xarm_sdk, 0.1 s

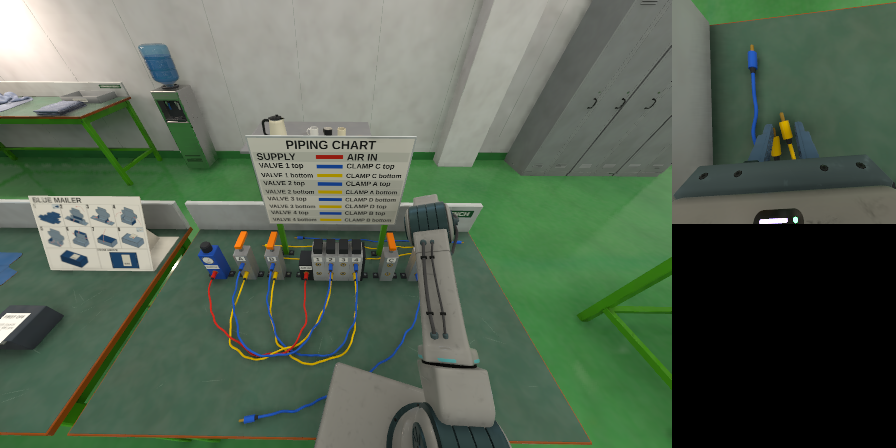R 740 -70 25, 12 -40 -91, -97 -25 -1, 30. Base. Camera 3 174 764, 70 20 -69, 27 -96 0
arm.set_servo_cartesian([739.7, -70.2, 25.1, -179.4, -24.9, -75.5])
arm.set_gripper_position(233)
base.move(0.0, 0.0, 0.0)

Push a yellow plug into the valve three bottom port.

arm.set_servo_cartesian([739.3, -70.8, 23.3, -179.7, -24.8, -75.4])
